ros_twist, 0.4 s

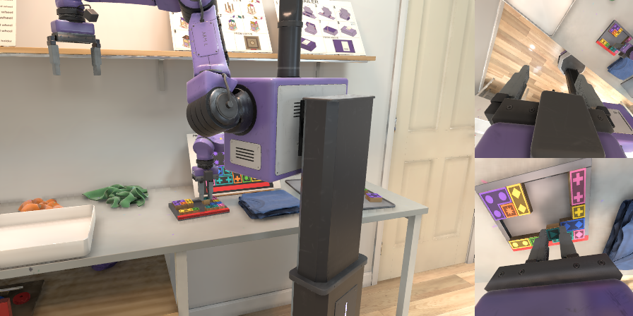R 475 -45 62, 0 0 -100, -34 -94 0, 24. L 442 408 539, 0 0 -100, 0 -100 0, 94. Base. Camera -539 753 526, 70 -67 -23, -69 -72 0

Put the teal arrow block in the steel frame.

right_twist: {linear: {x: -0.003, y: -0.001, z: -0.024}, angular: {x: 0.00, y: 0.00, z: 0.00}}
right_gripper: {position: 0.018}
left_twist: {linear: {x: 0.000, y: 0.000, z: 0.000}, angular: {x: 0.00, y: 0.00, z: 0.00}}
left_gripper: {position: 0.094}
cmd_vel: {linear: {x: 0.000, y: 0.000}, angular: {z: 0.000}}
